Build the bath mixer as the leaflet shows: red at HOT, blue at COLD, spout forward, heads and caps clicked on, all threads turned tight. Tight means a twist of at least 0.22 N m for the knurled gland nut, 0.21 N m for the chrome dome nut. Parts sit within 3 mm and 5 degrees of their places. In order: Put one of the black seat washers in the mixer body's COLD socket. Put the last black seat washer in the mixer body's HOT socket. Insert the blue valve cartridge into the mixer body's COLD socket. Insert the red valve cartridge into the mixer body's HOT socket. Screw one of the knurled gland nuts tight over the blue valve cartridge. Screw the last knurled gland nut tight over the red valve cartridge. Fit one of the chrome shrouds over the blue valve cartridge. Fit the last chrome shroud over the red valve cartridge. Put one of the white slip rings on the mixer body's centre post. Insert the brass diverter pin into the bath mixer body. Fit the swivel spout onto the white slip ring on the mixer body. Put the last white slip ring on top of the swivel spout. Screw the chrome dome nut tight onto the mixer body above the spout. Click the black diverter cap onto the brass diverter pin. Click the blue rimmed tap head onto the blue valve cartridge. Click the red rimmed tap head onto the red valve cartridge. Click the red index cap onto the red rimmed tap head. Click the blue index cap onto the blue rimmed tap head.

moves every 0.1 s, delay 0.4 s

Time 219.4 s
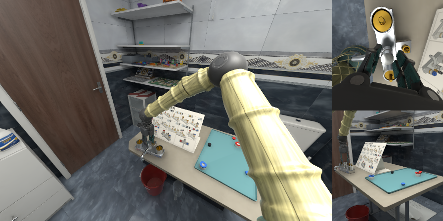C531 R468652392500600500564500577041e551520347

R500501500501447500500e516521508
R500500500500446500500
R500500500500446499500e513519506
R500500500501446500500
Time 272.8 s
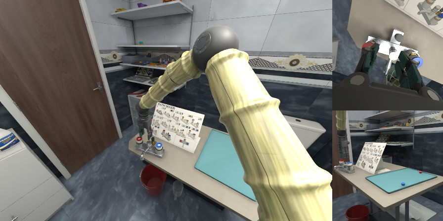C531 R467638396499600501593501464053e531504334

R563499486e542486487
R562501486e542489486
R561500486e541490485
R562500486500500499500e542491484
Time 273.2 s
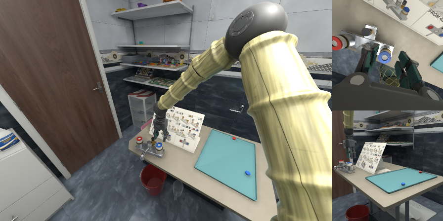C531 R494638390499600501593501464053e551495329

R563500487e543493484
R563501489e543496484
R563501494e543499484
R564502499e543503485
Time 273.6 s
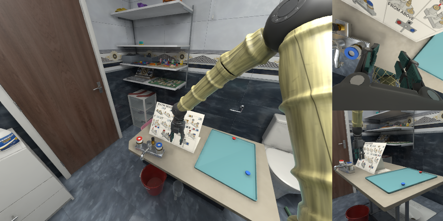C531 R521637383499600500593501465053e570489323

R563502505e542507487
R562503510e541511489
R561504516e539514492
R560505521e536518495
